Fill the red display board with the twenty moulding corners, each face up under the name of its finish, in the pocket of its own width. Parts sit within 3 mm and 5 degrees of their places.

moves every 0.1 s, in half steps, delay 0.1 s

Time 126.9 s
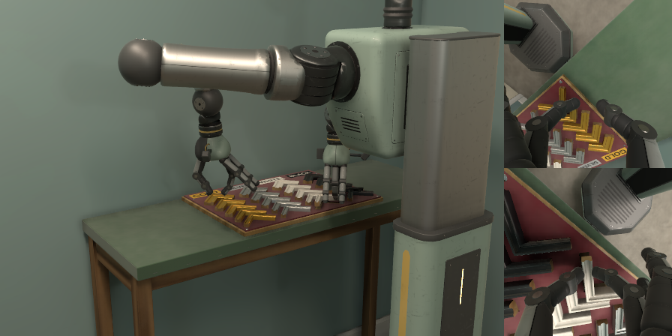C515 R561642693499599489480489403008t500487644i523578645m500512646r477577645e618546739 L477622641507600503402506520022t500521645i523397629m500481647r477400631e446533574

R502500499
hold
R504500499 L504498501
R506500500
hold
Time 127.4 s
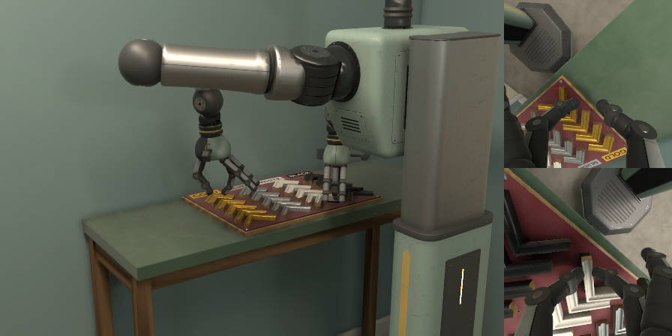C515 R561642693499599489480489403008t500487644i523578645m500512646r477578645e619546739 L477622641507600503402506520022t500521645i523397629m500481647r477400631e446533574

L504498499
hold
hold
R502506499500502500500
R504510499
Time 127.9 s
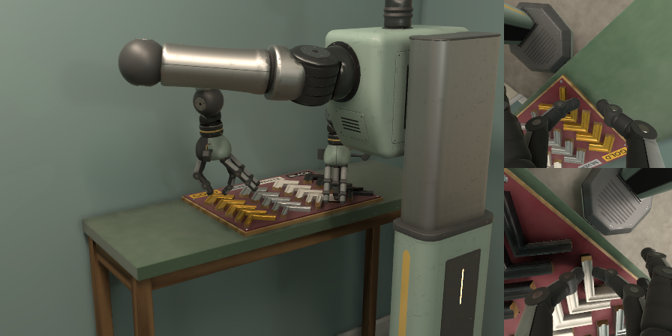C515 R561643693499599489479489403008t500487644i523578645m500512646r477578645e619546739 L477622641507600503402506520022t500521645i523397629m500481647r477400631e446532574

R502508499501500502500
R501504502503500503500
R502504499508500506500
R505506496512500509500
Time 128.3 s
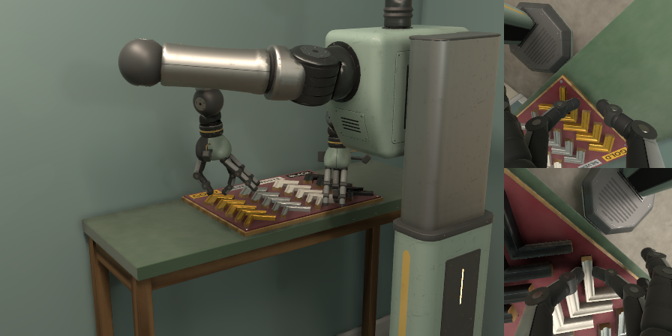C515 R561645693498599490479490403008t500487644i523578645m500512646r477578645e619548739 L477622641507600503402506520022t500521645i523397629m500481647r477400631e446532574

R503504497509500507500
hold
hold
R502500499t500514494m500476489
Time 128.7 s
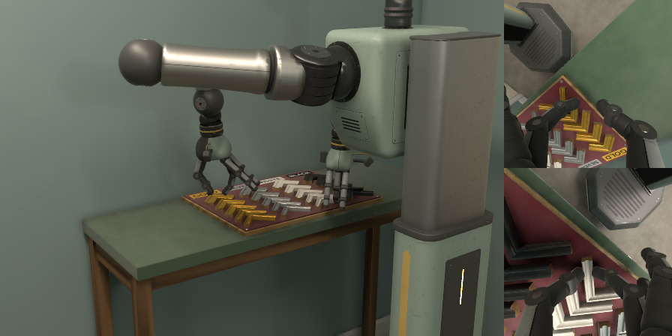C515 R562645693494600495479494402008t500487644i523578645m500512646r477578645e619548739 L477622641507600503402506520022t500521645i523397629m500481647r477400631e446532574

Rt500505498m500491497
Rt500499500m500499500
Rm500500499
Rt500499500m500500499
Rt500499500m500500499
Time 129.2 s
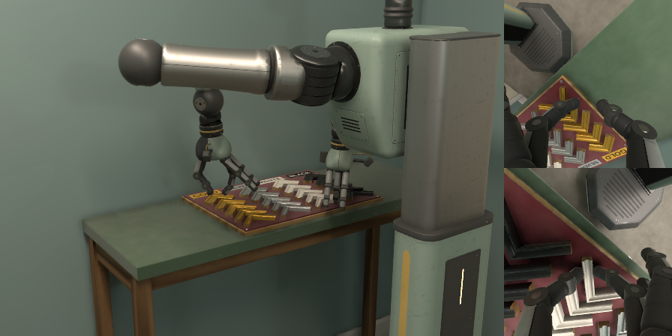C515 R561645693494600495479494402011t500485644i523578645m500514647r477578645e619548739 L477622641507600503402506520022t500521645i523397629m500481647r477400631e446532574

Rt500497500m500502500
Rt500495500m500504500
R502496499t500494500e496490499
R504490501m500502500e497488499
R516476509i500506497r500506497
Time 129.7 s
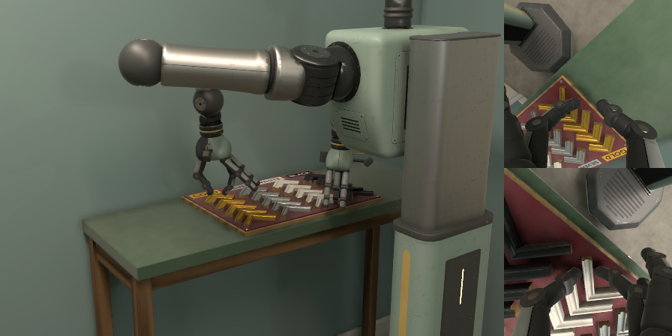C515 R561645693494600495479494402019t500481644i523578645m500518646r477578645e619547739 L477622641507600503402506520022t500521645i523397629m500481647r477400631e446533574

R528466518500500500500t500499501i500515492m500501500r500513493
R542472530t500500501i500517490r500514492
R554484538i500515490r500516490
R564478549i500511492r500513491
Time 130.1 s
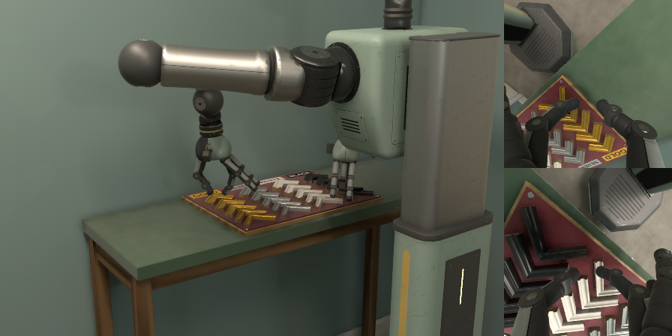C515 R568639698494600495479494402022t500479645i523593637m500519646r477590638e627543740 L477622641507600503402506520022t500521645i523397629m500481647r477400631e446533574

R572466553i500507494
R574460552r500505496e610472482
R573460551i500501499e603474474
R571460551e601480468
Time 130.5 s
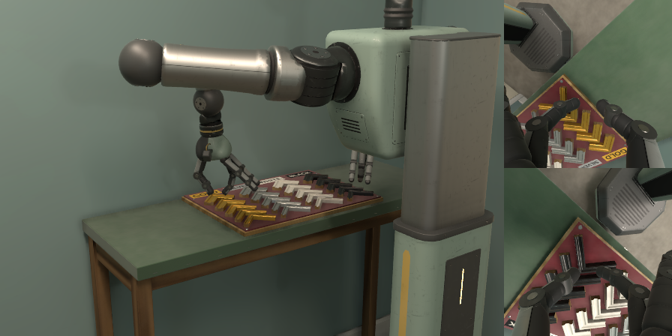C515 R583632709493600495479494402022t500480645i523599633m500519646r477602630e650539737 L477622641507600503402506520022t500521645i523397629m500481647r477400631e446533574

R569460552500502500500i500503498
R563464548i500504496
R557470541i500502498e568492465
R540478528e543488476
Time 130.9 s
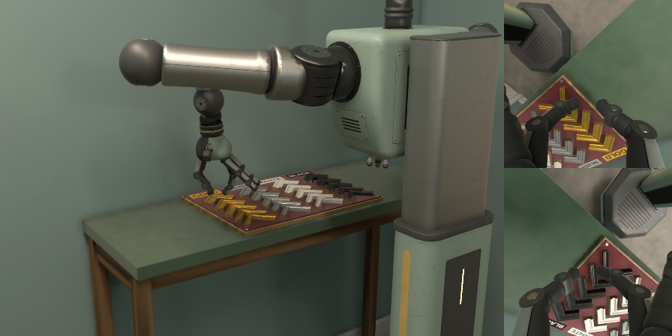C515 R597624720493600495479493403022t500480645i523601630m500519646r477603629e671536729 L477622641507600503402506520022t500521645i523397629m500481647r477400631e446533574

R523484517e523490488
R511492507502500499500e509494495
hold
hold
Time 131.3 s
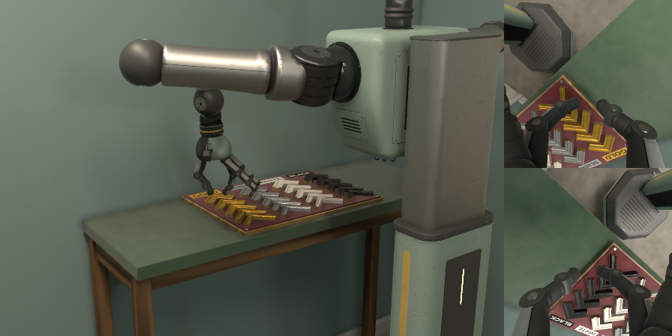C515 R602622723493600496479494402022t500480645i523602629m500519646r477603629e678534725 L477622642507600503402506520022t500521645i523397629m500481647r477400631e446533574

hold
hold
hold
R499498498
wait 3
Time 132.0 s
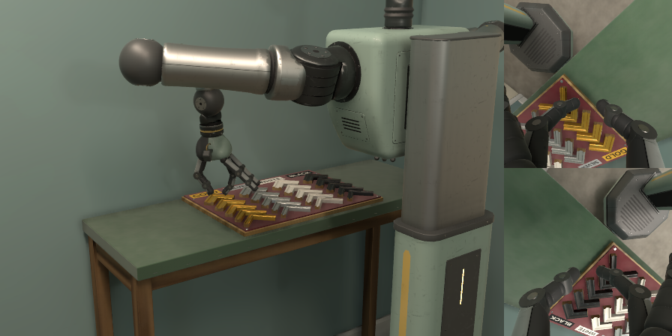C515 R602622723493600496479494402022t500480645i523602629m500519646r477603629e678534725 L477622641507600503402506520022t500521645i523397629m500481647r477400631e446533574

hold
hold
hold
hold
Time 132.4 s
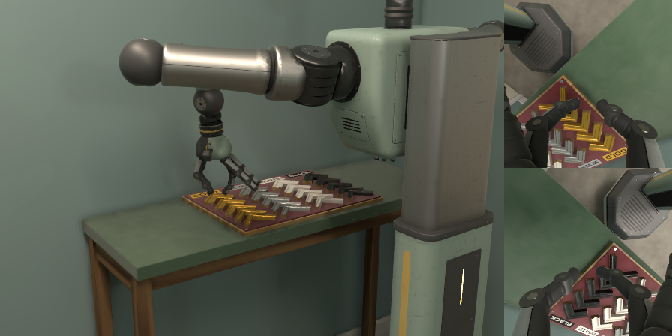C515 R602622723493600496479494402022t500480645i523602629m500519646r477603629e678534725 L477622641507600503402506520022t500521645i523397629m500481647r477400631e446533574

hold
hold
hold
hold
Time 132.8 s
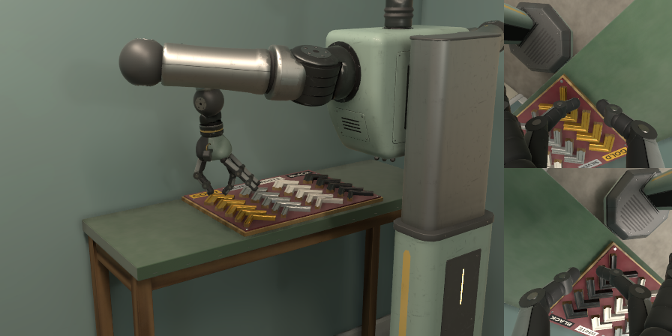C515 R602622723493600496479494402022t500480645i523602629m500519646r477603629e678534725 L477622641507600503402506520022t500521645i523397629m500481647r477400631e446533574

done
